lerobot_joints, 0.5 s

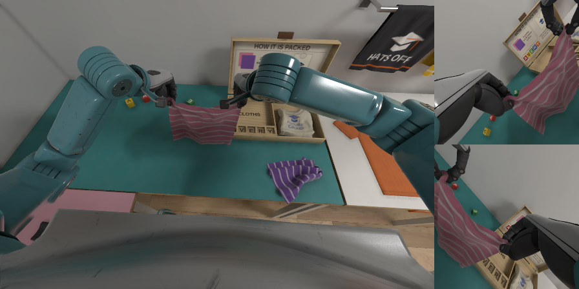R joints 69 26 -73 118 31 -91 69, 473 -45 1048, 10 2 -99, 98 18 11, 0, tips 15 44 122, 21 56 124, 4 54 124. L joints 36 32 -30 126 28 -94 33, 473 170 1046, 10 -2 -99, -97 21 -11, 0, tips 15 -42 122, 21 -57 124, 4 -55 124. Torso joints 380. Base. Head 3 60. Camera 111 3 1419, 50 3 -87, 6 -100 0
{"right_j1.pos": 69.2, "right_j2.pos": 26.4, "right_j3.pos": -72.6, "right_j4.pos": 117.9, "right_j5.pos": 30.9, "right_j6.pos": -91.1, "right_j7.pos": 69.2, "right_grip.pos": 0, "right_thumb_x.pos": 15.4, "right_thumb_y.pos": 43.5, "right_thumb_z.pos": 121.8, "right_index_x.pos": 21.1, "right_index_y.pos": 55.6, "right_index_z.pos": 124.4, "right_middle_x.pos": 3.9, "right_middle_y.pos": 54.4, "right_middle_z.pos": 124.0, "left_j1.pos": 36.5, "left_j2.pos": 32.1, "left_j3.pos": -30.0, "left_j4.pos": 126.4, "left_j5.pos": 27.7, "left_j6.pos": -93.8, "left_j7.pos": 33.4, "left_grip.pos": 0, "left_thumb_x.pos": 15.0, "left_thumb_y.pos": -42.4, "left_thumb_z.pos": 122.0, "left_index_x.pos": 20.5, "left_index_y.pos": -56.7, "left_index_z.pos": 124.3, "left_middle_x.pos": 4.1, "left_middle_y.pos": -54.7, "left_middle_z.pos": 123.8, "t1.pos": 379.5, "forward.pos": 0.0, "left.pos": 0.0, "turn_left.pos": 0.0, "pan.pos": 3.2, "tilt.pos": 60.0}

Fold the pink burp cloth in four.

{"right_j1.pos": 71.2, "right_j2.pos": 19.4, "right_j3.pos": -72.0, "right_j4.pos": 105.6, "right_j5.pos": 31.2, "right_j6.pos": -87.5, "right_j7.pos": 66.1, "right_grip.pos": 0, "right_thumb_x.pos": 16.7, "right_thumb_y.pos": 51.5, "right_thumb_z.pos": 118.7, "right_index_x.pos": 20.5, "right_index_y.pos": 48.0, "right_index_z.pos": 121.5, "right_middle_x.pos": 4.1, "right_middle_y.pos": 52.4, "right_middle_z.pos": 123.1, "left_j1.pos": 38.0, "left_j2.pos": 33.4, "left_j3.pos": -27.8, "left_j4.pos": 116.8, "left_j5.pos": 30.1, "left_j6.pos": -87.2, "left_j7.pos": 28.5, "left_grip.pos": 0, "left_thumb_x.pos": 16.6, "left_thumb_y.pos": -50.3, "left_thumb_z.pos": 119.0, "left_index_x.pos": 20.1, "left_index_y.pos": -48.8, "left_index_z.pos": 121.3, "left_middle_x.pos": 4.2, "left_middle_y.pos": -52.9, "left_middle_z.pos": 123.0, "t1.pos": 379.5, "forward.pos": 0.0, "left.pos": -0.1, "turn_left.pos": 0.0, "pan.pos": 3.2, "tilt.pos": 60.0}
